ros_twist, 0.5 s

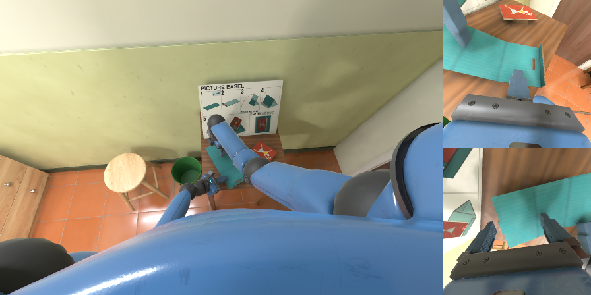R 534 -75 806, -3 -1 -100, -94 -34 3, 94. L 365 -79 780, 28 -78 -55, -94 -34 0, 0. Base. Camera 90 -11 1701, 44 -8 -89, -19 -98 0

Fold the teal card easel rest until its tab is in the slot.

right_twist: {linear: {x: -0.047, y: -0.018, z: 0.038}, angular: {x: 0.01, y: -0.06, z: 0.02}}
right_gripper: {position: 0.094}
left_twist: {linear: {x: 0.000, y: 0.000, z: 0.000}, angular: {x: 0.00, y: 0.00, z: 0.00}}
left_gripper: {position: 0.000}
cmd_vel: {linear: {x: 0.000, y: 0.000}, angular: {z: 0.000}}
